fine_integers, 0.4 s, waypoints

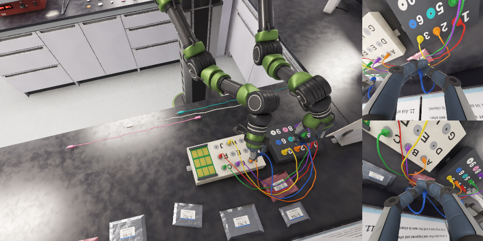R 762 -23 191, 18 26 -95, -67 74 7, 0, tips 0 -4 143, 12 -3 143, -12 15 147. L 762 160 192, 22 -16 -96, 53 85 -2, 0, tips 0 4 143, 12 2 142, -12 -15 147. Base. Camera 973 -334 920, -51 7 -86, 24 97 -6
76246,-2284,19105,-10229,26751,2622,0,0,-425,14306,1151,-332,14307,-1151,1469,14744,76242,16042,19220,7850,27744,-1386,0,0,425,14315,1151,247,14235,-1152,-1463,14722,0,0,0

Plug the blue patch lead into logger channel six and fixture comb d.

69532,-2060,12553,-9765,24144,1007,0,0,702,13765,1151,-951,13976,-1152,-579,13796,69536,15976,12614,7390,25005,-270,0,0,-371,14002,1152,433,14142,-1151,440,13920,1,-40,-1
